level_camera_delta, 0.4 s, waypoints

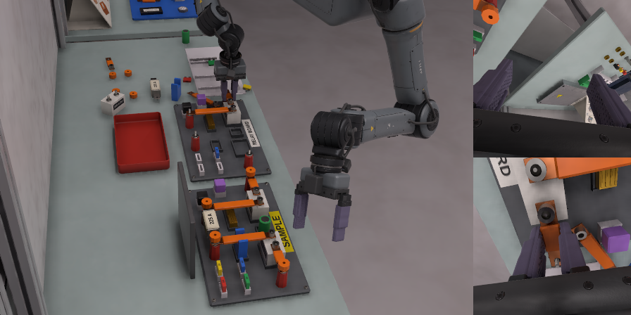R 20 1023 1639, 0 100 1, -98 0 -21, 21. L 209 861 873, -7 86 -51, 67 -34 -66, 94. Base. Camera 1098, 3 61 79, 100 -5 0

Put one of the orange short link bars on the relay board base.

R501500500500500500513 L500500500 B500500500
